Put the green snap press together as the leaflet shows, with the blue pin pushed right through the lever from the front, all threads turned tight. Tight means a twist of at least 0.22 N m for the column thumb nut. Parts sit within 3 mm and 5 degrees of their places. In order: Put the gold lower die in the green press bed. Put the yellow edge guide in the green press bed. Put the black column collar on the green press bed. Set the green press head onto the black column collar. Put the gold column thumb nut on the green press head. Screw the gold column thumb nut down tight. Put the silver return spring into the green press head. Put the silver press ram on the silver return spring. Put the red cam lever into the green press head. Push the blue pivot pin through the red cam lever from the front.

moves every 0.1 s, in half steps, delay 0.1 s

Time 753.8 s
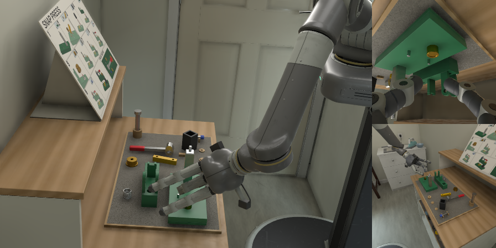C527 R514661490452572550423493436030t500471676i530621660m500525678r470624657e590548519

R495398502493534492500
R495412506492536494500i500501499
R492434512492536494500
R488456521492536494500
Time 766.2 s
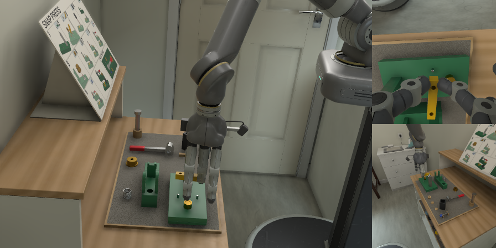C527 R520669501500600498494498400008t500483675i530595677m500514678r470594676e561537566

R500538500500486500500
R500516500
hold
hold
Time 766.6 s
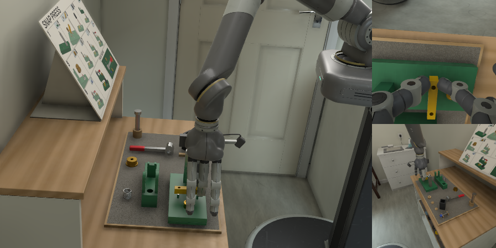C527 R520675501500600498500498400008t500483675i530595677m500514678r470594676e559540565

hold
hold
R502500501499500502500
R501504503
R499508502
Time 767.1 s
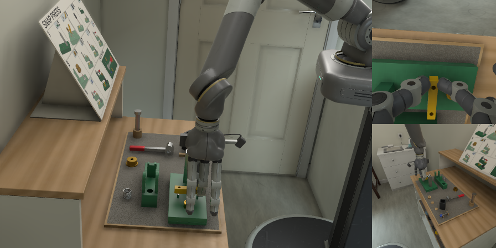C527 R521675501500600497500497400008t500483675i530595677m500514678r470594676e559540566

R499510502500498500500
R499512502
R499512502
R500512500
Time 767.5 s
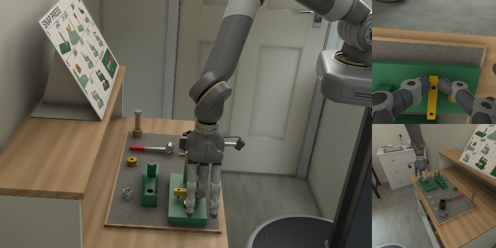C527 R520677501500600497501497400008t500483675i530595677m500514678r470594676e559541565

R502512501
R502508501
R500504500
hold
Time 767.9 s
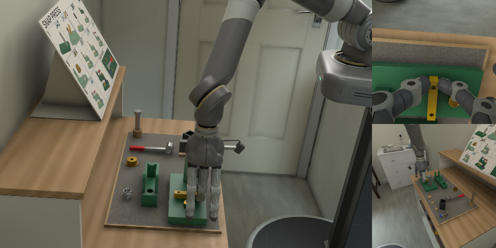C527 R520679501500600497501497400008t500483675i530595677m500514678r470594676e558543565

hold
hold
Rt500505498m500491496
R500498500t500500499m500499500
Rt500498500m500501500
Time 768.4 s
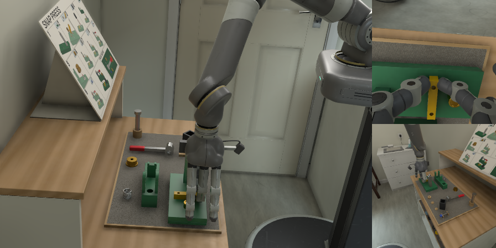C527 R520680501500600497501497400009t500482675i530595677m500515678r470594676e558543565

Rt500497500m500503500
Rt500496500m500504500
hold
Rt500498500i500509496m500504500r500509496
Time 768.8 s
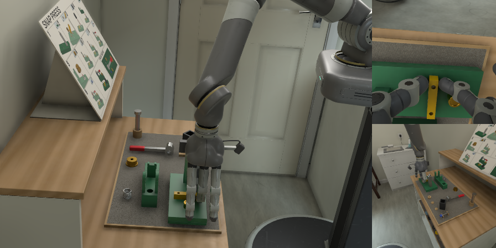C527 R520679501500600497501497400017t500478675i530595677m500519678r470594676e558543565

R499498502t500497501i500517491m500505500r500517491
R499492502t500488501i500521487m500513500r500517491
R500482500500504500500t500486500i500519487m500514500r500516489
R502462501499510497500t500488500r500514489
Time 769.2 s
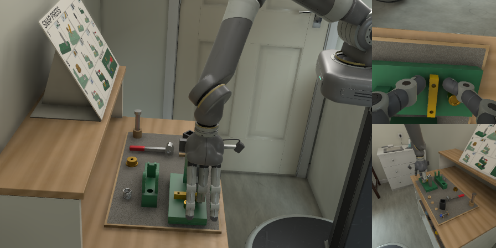C527 R520677501499600497500497400035t500470676i530615665m500529678r470612667e559541565

R502440501500514496500i500509493r500512491
R499420502499522493500i500505496r500508493
R500406500500528491500r500504497
R499398502500532491500i500502498
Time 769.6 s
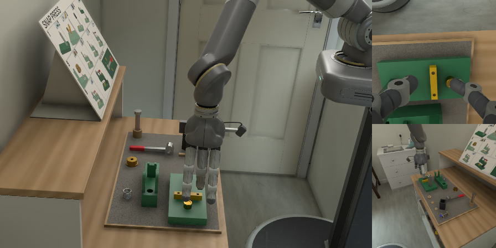C527 R520663501503600496486497401047t500464676i530623659m500534678r470623658e561535568

R499398502498536490500i500502498r500501499
R500412509496536489500e518464531
R499432517496536489500i500503497
R498458528496536489500
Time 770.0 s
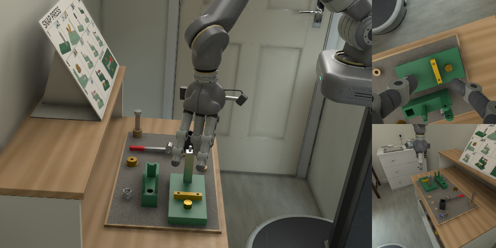C527 R520641503509599492457497410048t500463676i530622659m500535678r470624657e568523575

R496482536495534491500
R495502547494534490500
R497514552494534490500
R497520554493536492500
